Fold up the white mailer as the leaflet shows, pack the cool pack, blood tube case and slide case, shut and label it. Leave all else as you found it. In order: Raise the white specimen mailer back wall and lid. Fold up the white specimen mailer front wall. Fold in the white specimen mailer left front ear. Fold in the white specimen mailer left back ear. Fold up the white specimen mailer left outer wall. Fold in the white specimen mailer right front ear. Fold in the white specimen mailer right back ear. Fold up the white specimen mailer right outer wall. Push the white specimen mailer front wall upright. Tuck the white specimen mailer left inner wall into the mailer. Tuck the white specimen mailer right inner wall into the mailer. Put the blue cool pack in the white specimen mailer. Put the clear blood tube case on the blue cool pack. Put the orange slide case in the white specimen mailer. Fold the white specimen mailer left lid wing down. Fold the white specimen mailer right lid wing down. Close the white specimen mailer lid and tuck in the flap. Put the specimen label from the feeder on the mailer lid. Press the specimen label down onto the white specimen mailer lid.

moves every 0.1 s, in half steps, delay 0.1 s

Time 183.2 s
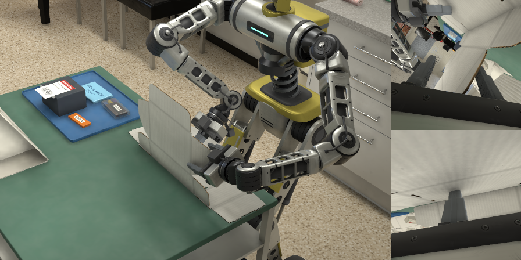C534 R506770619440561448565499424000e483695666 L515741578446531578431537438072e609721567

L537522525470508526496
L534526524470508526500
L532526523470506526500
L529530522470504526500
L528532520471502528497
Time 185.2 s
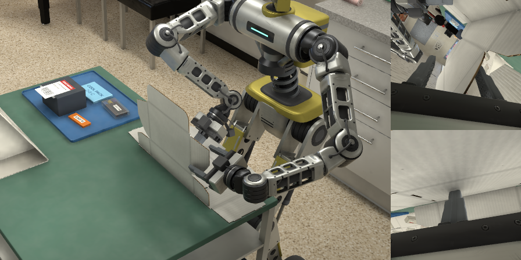C534 R506770619440561448565499424000e483695666 L514741575437514577436546439072e609725570

R511488491509502476500 L465504450549472468500e481516512
R502488484509496461500 L474508444546468465500
R495498485513488449500 L489512435539466464488
R491502484514484442500e444470577 L519514418525466467500
R491502484513484440500e452472575 L545514417511472469483
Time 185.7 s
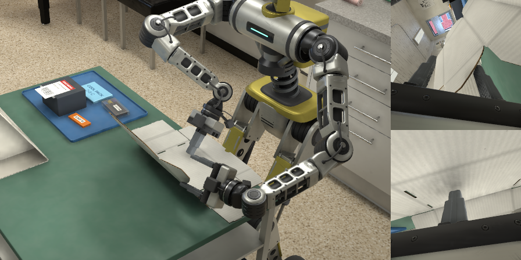C534 R507768616461579453565488425000e475690674 L506742561420504560472585456060e606727571

R494502485511484439500e464474563 L562508462497488458500e564458481
R494498485511486439500e475484552 L568502512490506448482e571444478
R492496486510486443500e479518548 L572498530489514444500
R491494484507486447500e486562548 L572498530489514444485
R493506490508488453500 L571502539489514444500
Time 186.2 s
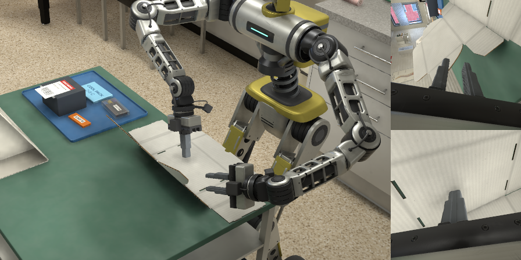C534 R505768612515591461561460431000e466687691 L522744554425539553512588453025e622715566

R496516495507490462500 L573504549488514442491
R500520496503492477500 L571514568484512444500
R502522499 L563524586479512446500
R503522501 L551534598478510455500
R501522502 L538540603477506462500
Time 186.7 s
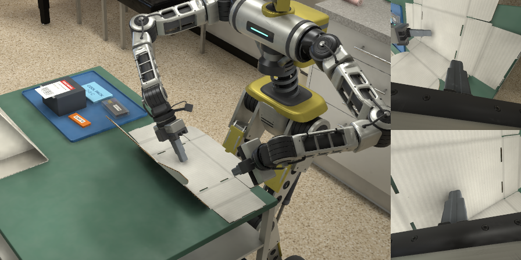C534 R504770610543584466552446434000e466700695 L541747570461577550547563439000e630702564

R501522502 L533542606477506466500
L528542605478506468500
L526540600477504471500
L520538596476504475500
L510538589475502482500
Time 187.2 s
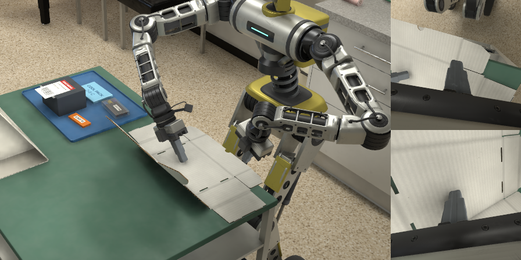C534 R504771610544583466552446434000e466701695 L550758598491594532559531425000e625706564

L498538581474500490500
L488536573473498494500e408552514
L480534565474498500500
L479528553476498504500
L483522542480498504500
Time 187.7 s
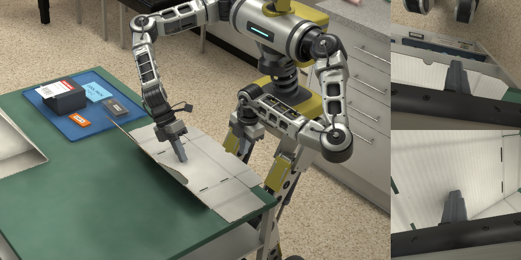C534 R504771610544583466552446434000e466701695 L549767620499600507560506421000e602720567

L489514524
L497506508498500501500
hold
L499500498
L497502497
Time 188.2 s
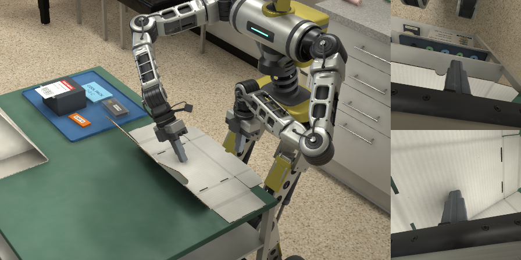C534 R504771610544583466552446434000e466701695 L547770626497600497561500421000e593726571

L496516495
L496530495
L494532492
L490524491
L489514490
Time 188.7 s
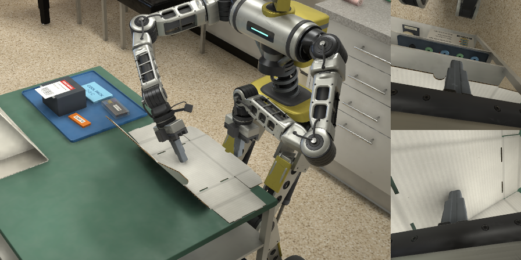C534 R504771610544583466552446434000e466701695 L546775625497600498561500421000e595727572

L487504490
L490490491
L494478496
L491470493
L488468492
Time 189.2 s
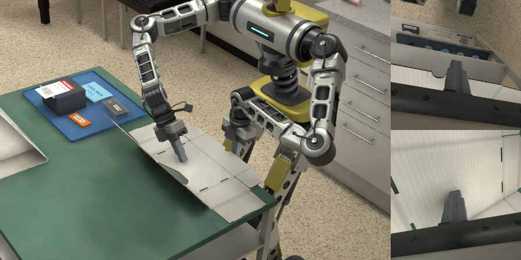C534 R504771610544583466552446434000e466701695 L545775624498600498561500421000e594726571

L484466487501500502500
R503522503 L480464485
L477462482502500506500
L477460482508500509500
L469464474515498515500
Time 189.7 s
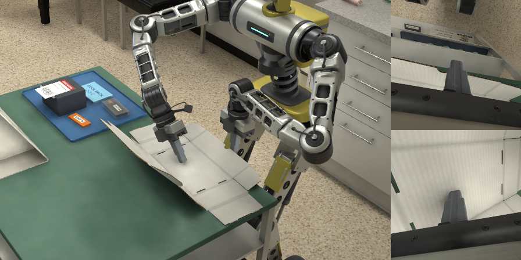C534 R503771609543583465552446434000e466701695 L542766622498600500560501420000e592723570

L462472468519498518500
L456482464520498522500
L454490463522498521500
L454496463521498519500e540486491
L456498464519500518500
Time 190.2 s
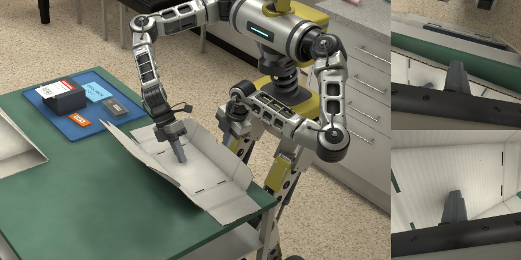C534 R503771609543583465552445434000e466701695 L534759615483597519559525423000e602718566

L462502467512500512500
L465508469505498507500
L470510476502498504500
L479510483
L505502491
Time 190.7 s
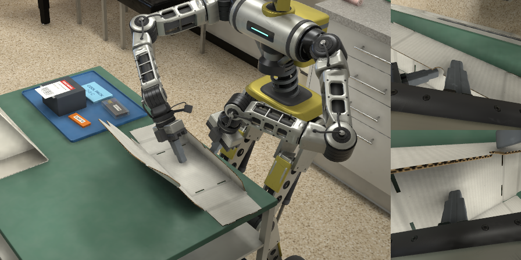C534 R503771609543583465552445434000e466701695 L525760608475593528556538426000e605717565

L536492498
L567492495
L586498491
L593506488497500499500
L594512485496500495500
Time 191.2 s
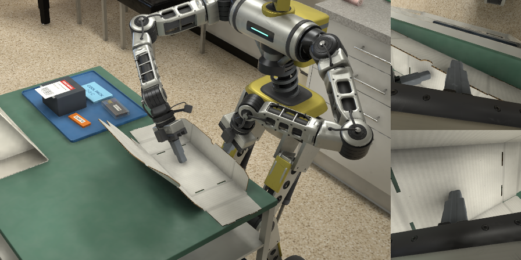C534 R503771609543583465552445434000e466701695 L537759607474592528556538426000e618713565

L586520472501502497500
L575524457508502499500
L557524451509502500500
L541518458507502501500
L522512475504500500500
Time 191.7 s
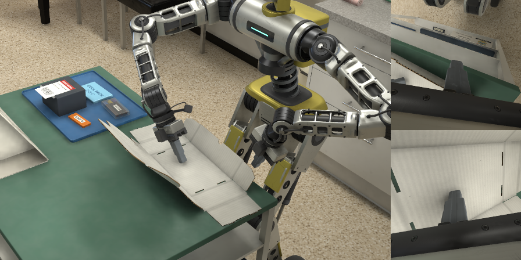C534 R503771609543583465552445434000e466701695 L558764598475592530556539427000e641698568

L507504491
hold
L499500498500500500500
hold
L498502496
L488502483502506499500
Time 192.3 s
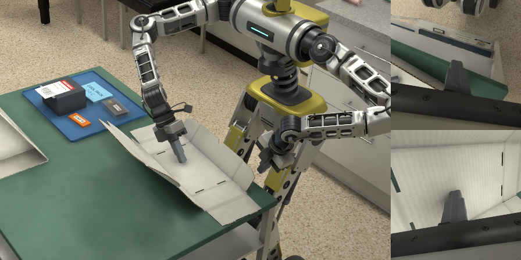C534 R503771609543583465552445434000e466701695 L561766595475591532556541428000e644695569

L475500467502512499500
L463490464500510500500
L457478471
L451472478
L444472481496498500500
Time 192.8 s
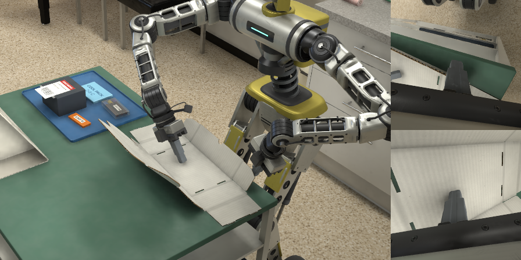C534 R503771609543583465552445434000e466701695 L554763588477591534551541424000e638700567

L439474485492498501500
L439478489491498500500e441518484
L443484509493498499500
L448494531493500499500
L461502541496500500500
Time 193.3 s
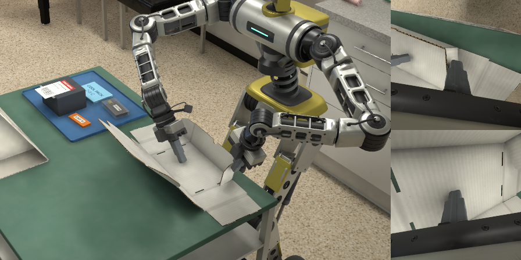C534 R503771609543583465552445434000e466701695 L539757586478593529552536423000e623706563

L475506537
L493498505506500504500
L508484468512500508500
L508472429517498514500
L496466401522496521500
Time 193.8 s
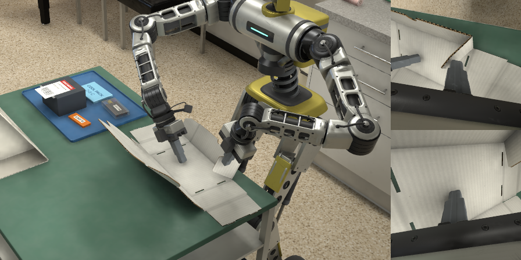C534 R503771609543583465552445434000e466701695 L534755589476592530551539424000e619708563

L477474386524494525500
L458490383520494526500
L440510391517492525500
L426526399514492522500
L419540419510492518500
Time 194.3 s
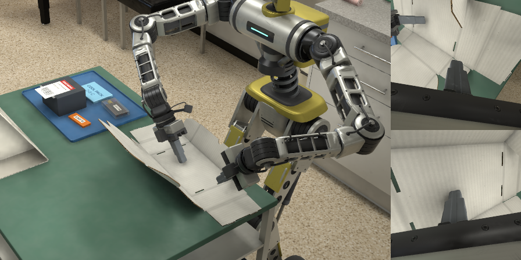C534 R503771609543583465552445434000e466701695 L527751560455577545544563436000e618709563

L418552442506494513500
L422560471
L429560498
L454540524
L482512543e518508501
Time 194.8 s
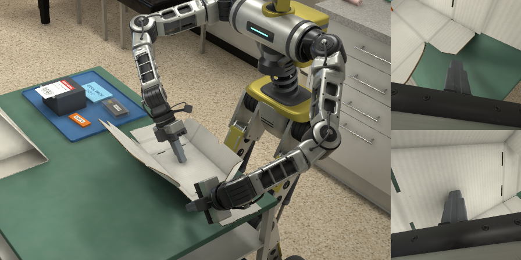C534 R503771609543583465552445434000e466701695 L506764547445569548539571442000e591716566

L509488546
L524474540
L533470540496500495500
L535472546489502490500
L531476547482504484500
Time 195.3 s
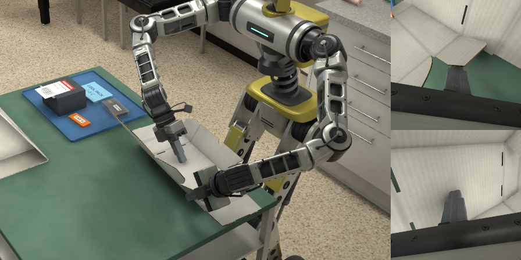C534 R503771609543583465552445434000e466701695 L509761558446571546541569440000e603717565

L523480549477504477500
L503488553477506473500
L484498555478508470500
L474504546480506474500
L475508533483504481500
